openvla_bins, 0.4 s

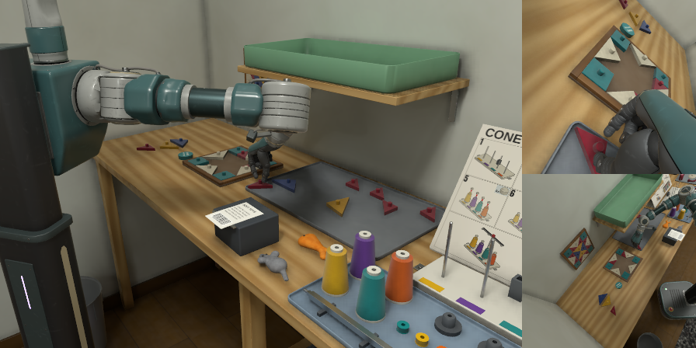R -3 7 1333, 4 92 40, -61 -30 73, 12, tips 15 28 124, 15 66 125, 7 44 74, -10 40 66, -21 39 60. Base. Camera 558, -3 -92 -39

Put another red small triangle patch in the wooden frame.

128 131 129 128 128 128 31 128 128 128 128 128 128 128 128 128 128 128 128 128 128 128 128 128 128
